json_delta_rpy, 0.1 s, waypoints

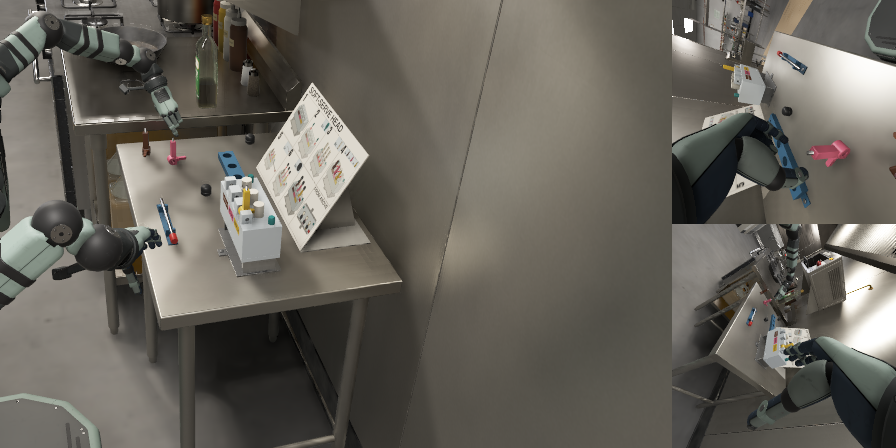R 344 -381 1133, 33 16 -93, 31 91 27, 81, tips 13 -10 103, 18 89 104, 3 90 105, -11 90 102. L 552 448 962, 34 4 -94, -11 99 0, 27, tips 12 -12 104, 13 -66 105, 6 -37 63, -8 -34 55. Base. Camera 212 -1439 1954, 35 75 -56, 93 -36 10

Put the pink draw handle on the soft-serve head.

{"right": {"position": {"x": 0.0, "y": -0.1, "z": -0.1}, "thumb": {"thumb_x": 0.0, "thumb_y": 0.1, "thumb_z": 0.0}, "index": {"index_x": 0.0, "index_y": -0.1, "index_z": 0.0}, "ring": {"ring_x": 0.0, "ring_y": -0.1, "ring_z": 0.0}}, "left": {"position": {"x": -0.1, "y": -0.7, "z": -0.4}, "rotation": {"roll": 0.1, "pitch": 0.0, "yaw": 0.2}, "grip": 0.35, "thumb": {"thumb_x": 0.0, "thumb_y": 0.2, "thumb_z": 0.0}, "index": {"index_x": 0.2, "index_y": 0.0, "index_z": 0.2}, "middle": {"middle_x": 0.0, "middle_y": -0.1, "middle_z": -0.5}, "ring": {"ring_x": 0.3, "ring_y": -0.8, "ring_z": -0.9}}, "base": {"forward": -0.1, "left": -0.2, "turn_left": 0.0}}
